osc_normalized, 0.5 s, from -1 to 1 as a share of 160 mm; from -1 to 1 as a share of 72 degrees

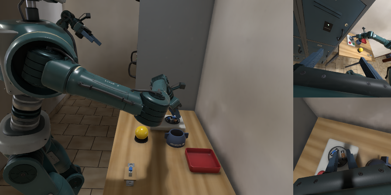R 585 -105 927, 54 6 -84, 12 -99 0, 25. L 308 366 1191, 60 -58 -55, -51 -81 29, 110. Base. Camera 67 -835 1386, 40 83 -40, 91 -41 7

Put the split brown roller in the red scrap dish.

[0.002, -0.001, -0.121, 0.000, 0.000, 0.000, 0.62, 0.000, 0.000, 0.000, 0.000, 0.000, 0.000, -1.00, 0.000, 0.000, 0.000]
